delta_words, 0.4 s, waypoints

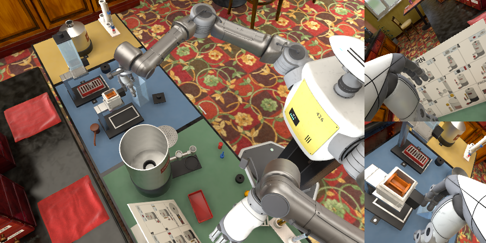R -225 863 694, 18 95 -24, -54 30 78, 48, tips 13 19 134, 25 83 135, 6 83 135, -11 43 71. L 123 742 124, 0 100 0, 73 0 69, 72, tips 11 -7 134, 25 -95 135, 7 -95 135, -11 -43 71. Base. Camera 1076, 0 85 53, 100 0 0

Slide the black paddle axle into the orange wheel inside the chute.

R left 13 up 8 near 9 tipaway 2 tipright 4 open 1t500500500i500501500m500500500r500500499 L away 1 tipaway 0 close 1t500500500i500500500m500500500r500500500 B500500499
